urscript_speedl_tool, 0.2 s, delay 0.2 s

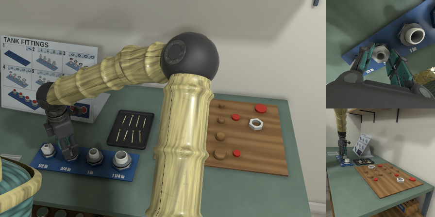R -336 808 692, -1 100 0, 54 0 -84, 42. Base. Camera 869, -1 67 74, 100 1 0

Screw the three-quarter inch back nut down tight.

speedl(in_tool([-0.002, 0.003, 0.004, 0.00, -0.01, 1.70]), a=5)
rq_move(171)
set_base([0.000, 0.000, 0.00])
